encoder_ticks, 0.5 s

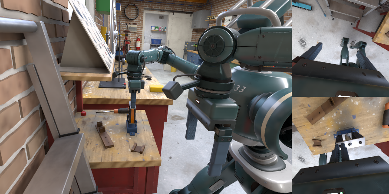R joints 115 49 -104 109 -73 90 -123, 426 -209 143, 0 0 -100, 1 -100 0, 7. L joints -11 126 35 123 -50 86 -133, 320 266 227, 0 0 -100, 0 -100 0, 110. Torso joints 302. Base. Camera 491 575 444, -15 -94 -32, -99 13 6
3356,2607,867,3285,1215,3074,648,7,1922,3480,2446,3449,1482,3030,529,110,302,0,0,2048

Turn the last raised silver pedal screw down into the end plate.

3410,2595,798,3282,1244,3039,1405,0,1922,3480,2446,3449,1482,3030,529,110,302,0,0,2048
